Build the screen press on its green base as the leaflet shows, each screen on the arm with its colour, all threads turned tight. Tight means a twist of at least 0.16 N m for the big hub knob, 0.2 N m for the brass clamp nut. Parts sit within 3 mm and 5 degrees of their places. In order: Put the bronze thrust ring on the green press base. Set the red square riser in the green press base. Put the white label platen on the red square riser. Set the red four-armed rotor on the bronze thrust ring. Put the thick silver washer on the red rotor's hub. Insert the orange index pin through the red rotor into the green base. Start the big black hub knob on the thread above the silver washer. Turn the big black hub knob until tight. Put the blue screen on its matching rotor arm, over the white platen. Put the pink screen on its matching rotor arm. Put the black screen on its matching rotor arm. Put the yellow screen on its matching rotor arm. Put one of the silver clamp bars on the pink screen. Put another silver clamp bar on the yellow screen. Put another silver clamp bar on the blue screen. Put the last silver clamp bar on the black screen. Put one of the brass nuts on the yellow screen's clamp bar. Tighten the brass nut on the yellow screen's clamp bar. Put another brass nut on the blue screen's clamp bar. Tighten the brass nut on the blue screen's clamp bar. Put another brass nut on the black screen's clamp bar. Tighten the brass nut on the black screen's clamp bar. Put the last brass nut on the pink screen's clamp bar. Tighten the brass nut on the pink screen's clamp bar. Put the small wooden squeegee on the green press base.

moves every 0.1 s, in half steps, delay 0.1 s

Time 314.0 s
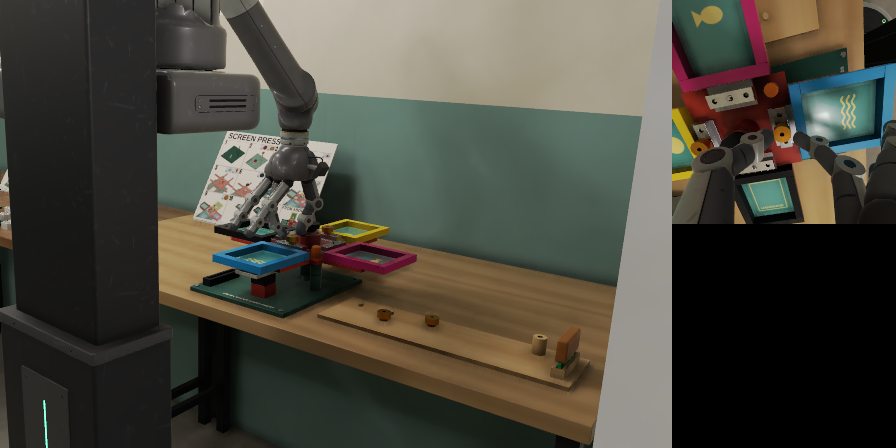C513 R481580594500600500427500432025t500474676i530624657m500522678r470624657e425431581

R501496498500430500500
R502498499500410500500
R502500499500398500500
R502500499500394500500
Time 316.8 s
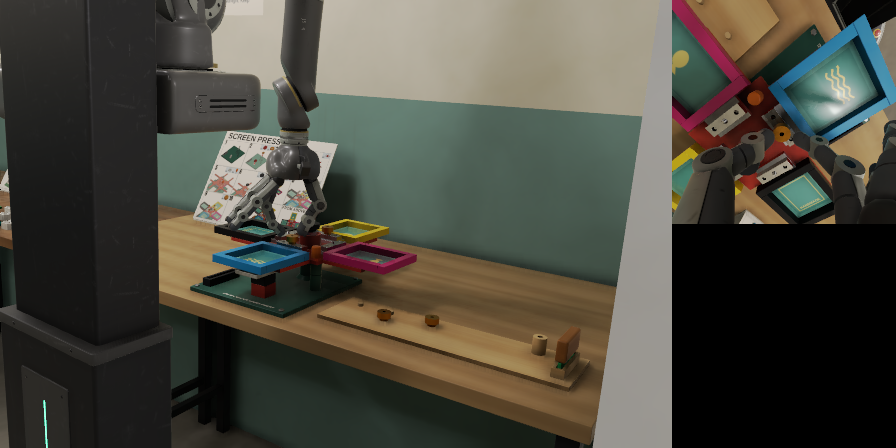C513 R481580594500600500407500463024t500475676i530625657m500522678r470624657e484417562

R503502497500406500500t500505500m500495500
R500502500500450500500t500505500m500495500
Rt500499500m500495500
R498500501t500499500m500499500
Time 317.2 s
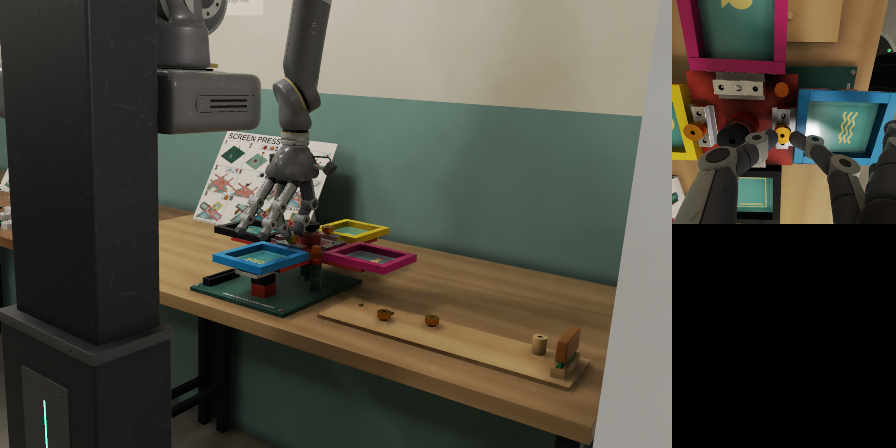C513 R482580594500600500441500419013t500480676i530625657m500517678r470624657e490419560

Rt500504499i500499501m500495498r500499501
R500502500500518500500t500506498i500494505m500494497r500495505
R498502501500562500500t500506498i500493506m500494497r500493506
R498500501500598500500t500506498i500492506m500494498r500493506
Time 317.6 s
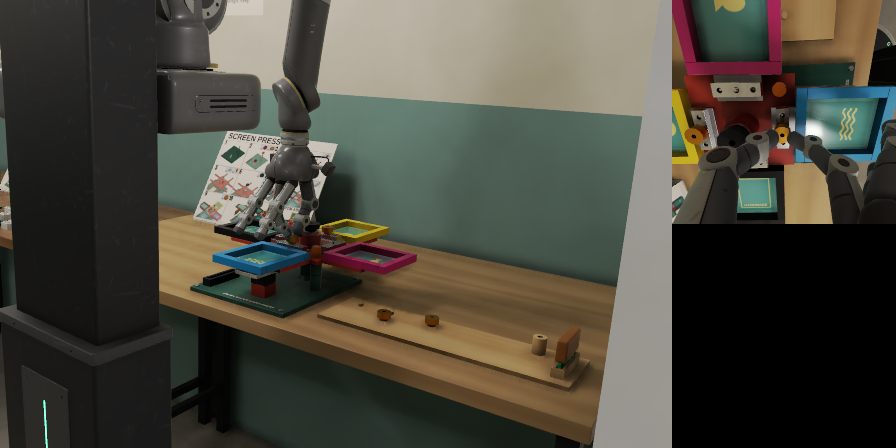C513 R481580594500600500432500427008t500482675i530621660m500513677r470622659e489419560

R499502502500614500500i500492506m500494498r500495504
R501502502500616500500t500504499i500492506m500493498r500494504
R502502501500616500500t500504499i500492505m500492497r500495504
R502502501500616500500t500505498i500493505m500491496r500494504
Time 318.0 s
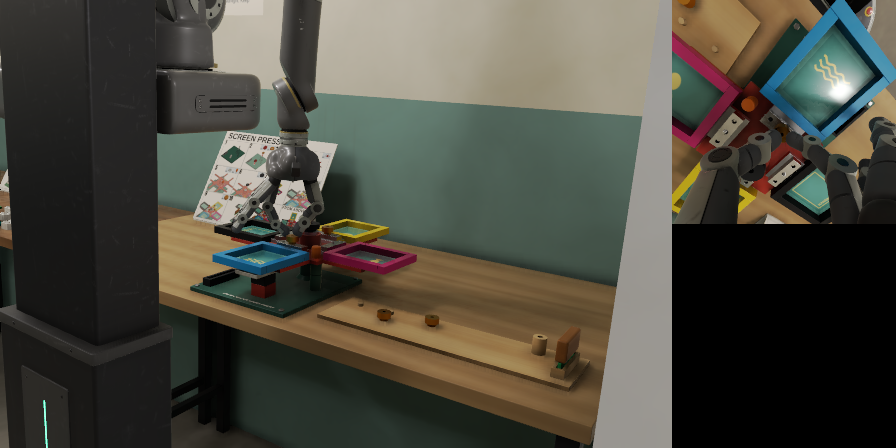C513 R481580594500600500400500504004t500485674i530612667m500513677r470614666e482417563

R502502501500616500500t500505498i500493504m500489496r500494504
R502502501500616500500t500506498i500493504m500488495r500497502
R502502501500616500500t500507497r500495503
R504502499500616500500i500494503m500487494r500495503
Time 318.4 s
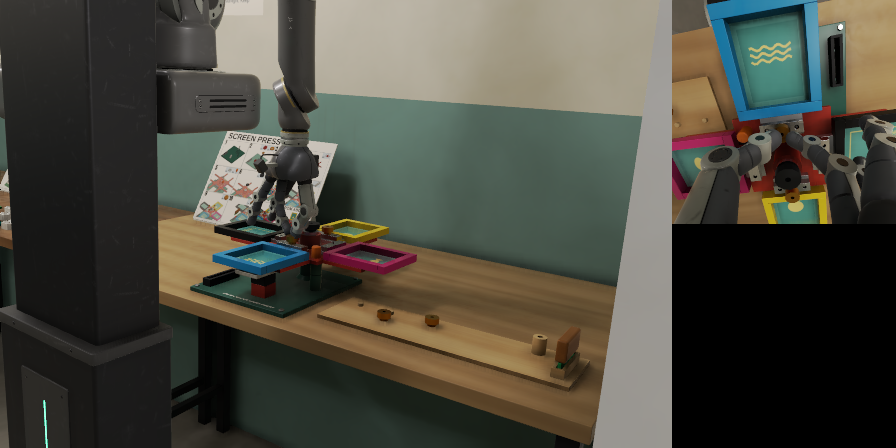C513 R481580595500600500440500580004t500485674i530603672m500512677r470609669e476417566

R504502499500616500500i500494503r500495503
R503502497500616500500i500494503r500495502
R503502497500616500500
R501502498500614500500r500496502e468502513
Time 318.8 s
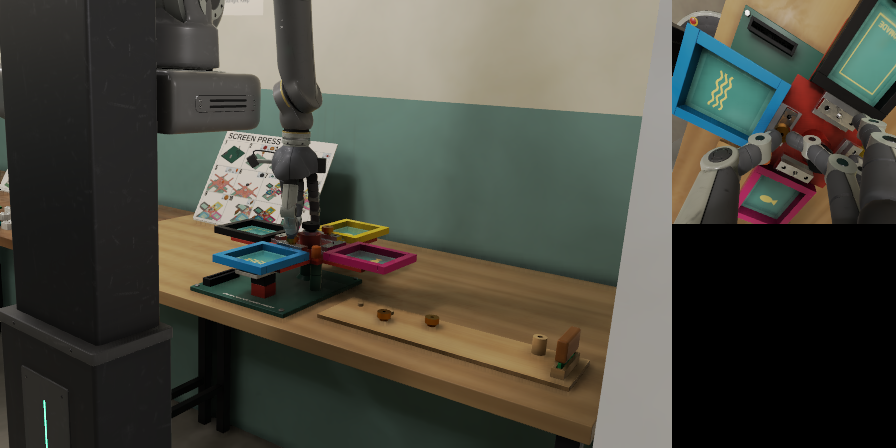C513 R482580595500600500525500597004t500485674i530597676m500513677r470602673e470416569

R501502496500614500500r500494503
R501502496500614500500
R501502496500616500500
R499502496500616500500
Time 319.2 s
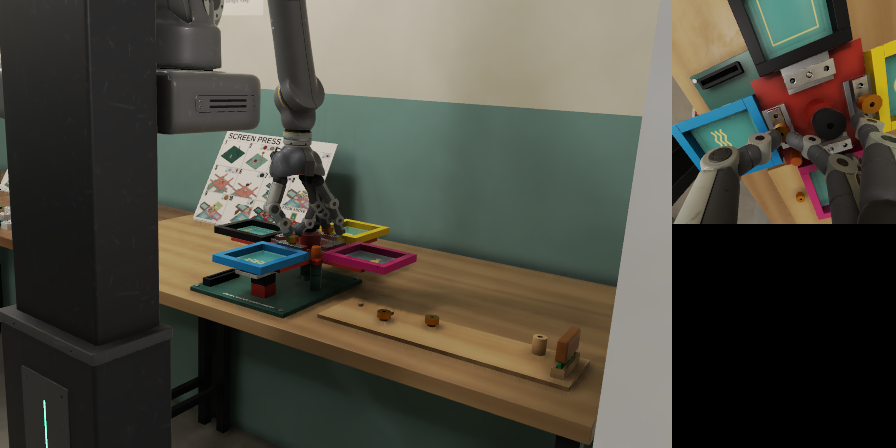C513 R483580595500600501591500541004t500485674i530595676m500512677r470596676e464417571

R499502496500614500500
R497502497500614500500
R497502497498614501500
R498502499498614501500e432522524
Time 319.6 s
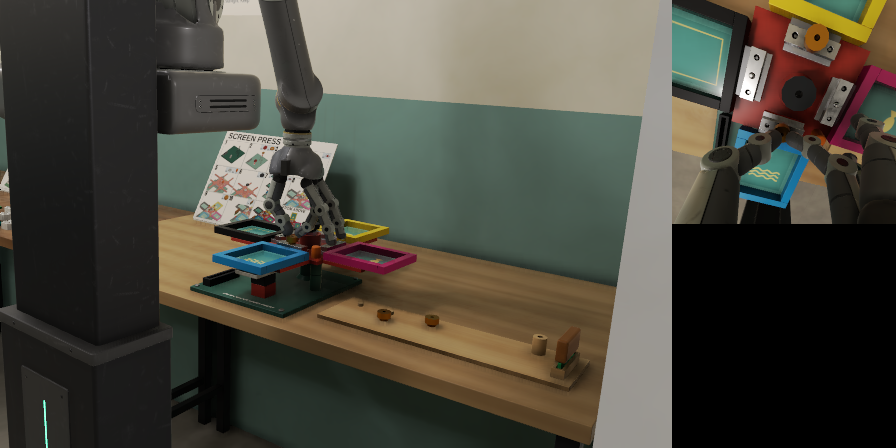C513 R483580594500600501589500455004t500485674i530595676m500512677r470595676e456418574

R496502499500614500500
R496502499499614498500
R496502501500612500500
R496502501500608500500
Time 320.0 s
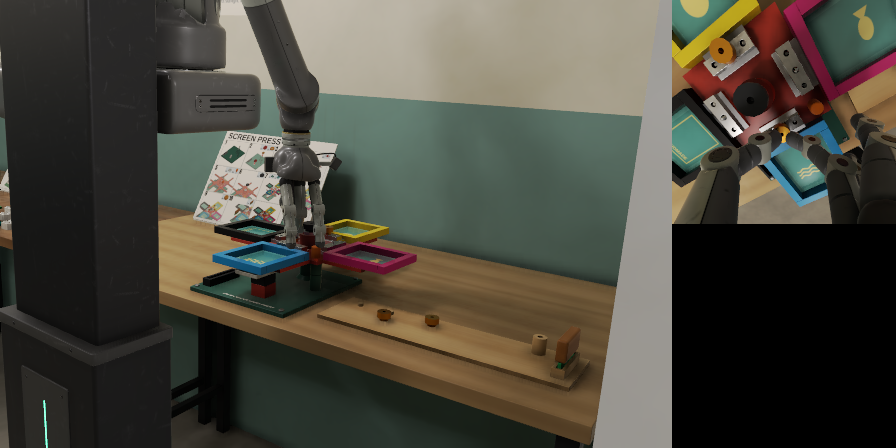C513 R482580593500600500522500402004t500485674i530595676m500512677r470595676e442422578

R496502501500606500500
R499502502498604501500
R499502502498602501500t500504498i500507496m500492496r500507496
R499502502499600498500t500496501i500517491m500502500r500517491
